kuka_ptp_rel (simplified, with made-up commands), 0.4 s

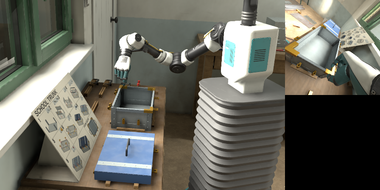R joints 29 42 100 77 -97 -48, 487 -336 154, 3 2 -100, 40 91 3, 14, tips 15 27 124, 15 67 126, 7 43 69, -10 40 63, -22 40 56. Torso joints 311. Base. Camera 876 1268 765, -27 -88 -38, -96 28 4

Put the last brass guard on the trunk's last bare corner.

PTP_REL {A1 0.64, A2 0.34, A3 0.24, A4 0.50, A5 -0.50, A6 0.63}
GRIP(13.0)
SET_middle({middle_x -0.6, middle_y 0.3, middle_z 2.2})
SET_ring({ring_x 0.0, ring_y 0.0, ring_z 1.5})
SET_little({little_x -0.4, little_y 0.5, little_z 2.1})
